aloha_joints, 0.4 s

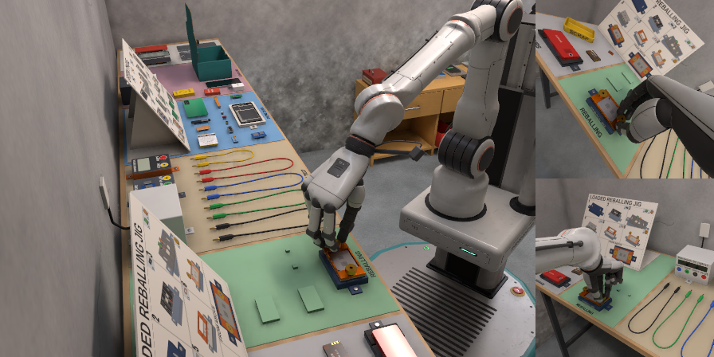R joints 7 -8 120 -8 35 -11, 581 -40 49, 2 0 -100, 99 -10 1, 13, tips 21 50 176, 34 84 178, 8 83 177, -13 57 83, -30 58 75. Torso joints 278. Base. Camera 1254 452 721, -59 -61 -53, -70 71 -4
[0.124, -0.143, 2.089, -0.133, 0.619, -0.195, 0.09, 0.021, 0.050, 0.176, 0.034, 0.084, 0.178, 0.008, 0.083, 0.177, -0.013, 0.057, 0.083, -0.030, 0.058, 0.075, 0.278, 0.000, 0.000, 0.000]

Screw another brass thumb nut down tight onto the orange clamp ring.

[0.047, -0.142, 2.093, -0.471, 0.660, 0.303, 0.00, 0.024, 0.075, 0.167, 0.031, 0.071, 0.173, 0.008, 0.071, 0.172, -0.015, 0.059, 0.081, -0.030, 0.058, 0.073, 0.278, 0.000, 0.000, 0.000]
